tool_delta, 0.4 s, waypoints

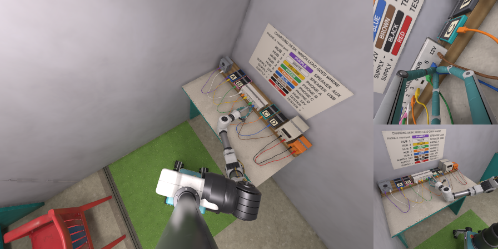R 511 1086 567, 84 20 51, -17 98 -10, 1, tips 0 -5 202, 7 4 201, -6 4 202. Base. Camera 1142, 0 93 36, 100 0 0

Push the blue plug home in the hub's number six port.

R501498505500500500528t500523491i475484488m526484487 B500500500
